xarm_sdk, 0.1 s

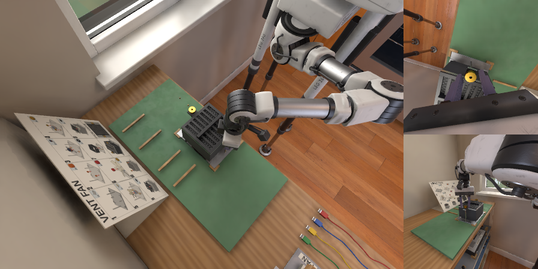R 637 83 952, -1 0 -100, 83 55 -1, 37. Base. Camera 896 201 1625, -29 -27 -92, -71 70 2
arm.set_servo_cartesian([636.6, 82.7, 952.1, -179.5, 0.0, 123.5])
arm.set_gripper_position(283)
base.move(0.0, 0.0, 0.0)

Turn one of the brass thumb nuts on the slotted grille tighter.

arm.set_servo_cartesian([636.7, 82.6, 952.0, -179.5, 0.0, 123.5])
arm.set_gripper_position(0)
